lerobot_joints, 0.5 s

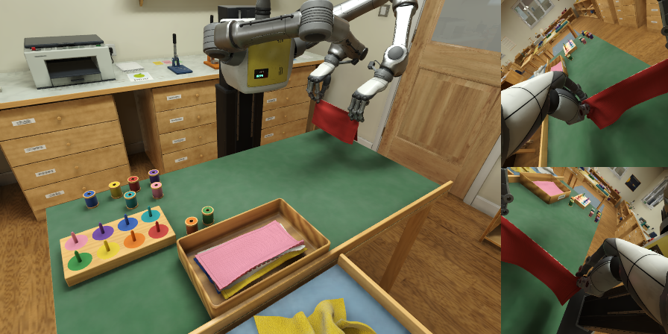R joints 114 0 -90 90 -62 103 16, 311 129 946, 0 -1 -100, 1 -100 1, 0, tips 17 40 133, 26 53 135, 3 48 133, -11 50 131. L joints 123 60 -147 116 6 26 74, 522 135 946, -1 0 -100, -1 100 0, 0, tips 20 -56 129, 24 -68 135, 5 -54 136, -11 -55 131. Torso joints 645. Base. Camera 1147 -753 1360, -70 46 -55, 53 84 4
{"right_j1.pos": 114.3, "right_j2.pos": 0.3, "right_j3.pos": -89.5, "right_j4.pos": 90.4, "right_j5.pos": -61.7, "right_j6.pos": 102.8, "right_j7.pos": 16.3, "right_grip.pos": 0, "right_thumb_x.pos": 16.9, "right_thumb_y.pos": 39.9, "right_thumb_z.pos": 133.3, "right_index_x.pos": 25.6, "right_index_y.pos": 53.0, "right_index_z.pos": 135.3, "right_middle_x.pos": 3.4, "right_middle_y.pos": 48.4, "right_middle_z.pos": 132.8, "right_ring_x.pos": -11.2, "right_ring_y.pos": 49.6, "right_ring_z.pos": 131.0, "left_j1.pos": 122.7, "left_j2.pos": 59.9, "left_j3.pos": -146.8, "left_j4.pos": 115.6, "left_j5.pos": 6.2, "left_j6.pos": 26.0, "left_j7.pos": 74.4, "left_grip.pos": 0, "left_thumb_x.pos": 19.8, "left_thumb_y.pos": -55.6, "left_thumb_z.pos": 129.0, "left_index_x.pos": 24.1, "left_index_y.pos": -67.8, "left_index_z.pos": 135.5, "left_middle_x.pos": 5.5, "left_middle_y.pos": -54.1, "left_middle_z.pos": 136.0, "left_ring_x.pos": -11.2, "left_ring_y.pos": -54.8, "left_ring_z.pos": 131.0, "t1.pos": 644.9, "forward.pos": 0.0, "left.pos": 0.0, "turn_left.pos": 0.0}

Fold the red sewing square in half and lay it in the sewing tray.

{"right_j1.pos": 114.2, "right_j2.pos": 0.8, "right_j3.pos": -89.5, "right_j4.pos": 91.4, "right_j5.pos": -61.8, "right_j6.pos": 102.4, "right_j7.pos": 16.6, "right_grip.pos": 0, "right_thumb_x.pos": 21.4, "right_thumb_y.pos": 77.2, "right_thumb_z.pos": 113.5, "right_index_x.pos": 17.9, "right_index_y.pos": 29.0, "right_index_z.pos": 122.3, "right_middle_x.pos": 5.7, "right_middle_y.pos": 41.0, "right_middle_z.pos": 128.5, "right_ring_x.pos": -11.1, "right_ring_y.pos": 51.8, "right_ring_z.pos": 131.7, "left_j1.pos": 122.8, "left_j2.pos": 59.2, "left_j3.pos": -146.6, "left_j4.pos": 115.6, "left_j5.pos": 6.4, "left_j6.pos": 25.6, "left_j7.pos": 74.7, "left_grip.pos": 0, "left_thumb_x.pos": 22.4, "left_thumb_y.pos": -79.4, "left_thumb_z.pos": 113.8, "left_index_x.pos": 21.9, "left_index_y.pos": -45.0, "left_index_z.pos": 125.8, "left_middle_x.pos": 5.3, "left_middle_y.pos": -40.8, "left_middle_z.pos": 127.9, "left_ring_x.pos": -11.2, "left_ring_y.pos": -55.0, "left_ring_z.pos": 131.1, "t1.pos": 644.9, "forward.pos": 1.1, "left.pos": -25.8, "turn_left.pos": 0.0}
